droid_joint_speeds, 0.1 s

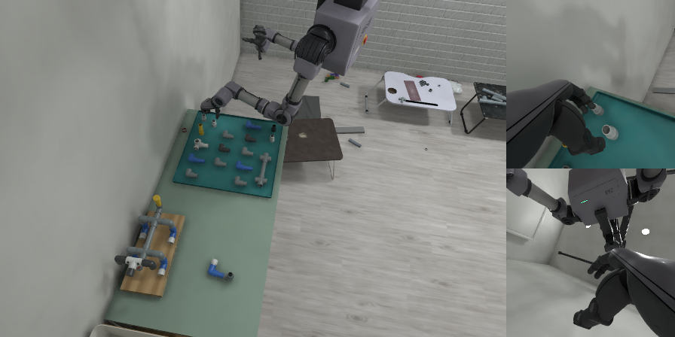R joints 16 1 76 143 -97 -144, 462 -22 411, 37 80 47, -74 -5 67, 73, tips 15 3 124, 25 91 125, 5 91 125, -11 40 66, -27 38 59. L joints 3 6 92 12 -59 -9, 502 295 98, 0 0 -100, -99 14 0, 55, tips 15 -12 124, 24 -82 126, 5 -82 125, -11 -40 66, -27 -38 60. Torso joints 586. Base. Camera -321 1304 1428, 28 -50 -82, -86 -52 3

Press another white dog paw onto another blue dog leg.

[0.00, 0.00, 0.00, 0.00, 0.00, 0.00, 0.24, 0.000, 0.000, 0.000, 0.000, 0.000, 0.000, 0.000, 0.000, 0.000, 0.000, 0.000, 0.000, 0.000, 0.000, 0.000, 0.00, 0.00, 0.00, 0.00, 0.00, 0.00, 0.42, 0.000, 0.000, 0.000, 0.000, 0.000, 0.000, 0.000, 0.000, 0.000, 0.000, 0.000, 0.000, 0.000, 0.000, 0.000, 0.000, 0.000, 0.000, 0.00]
